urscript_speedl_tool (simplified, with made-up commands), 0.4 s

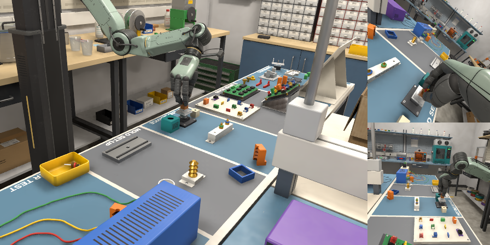R 31 441 1173, -3 100 -5, -48 -6 -88, 5, tips 19 42 148, 31 67 150, 8 66 149, -14 52 68. Camera 1412, 3 41 91, 100 -6 0

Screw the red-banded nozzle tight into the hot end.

speedl(in_tool([0.000, 0.000, 0.001, 0.00, 0.00, 0.08]), a=5)
rq_move(236)
set_thumb([-0.003, -0.013, 0.003])
set_index([0.002, 0.011, 0.002])
set_middle([0.000, 0.009, 0.002])
set_ring([0.000, 0.000, 0.000])
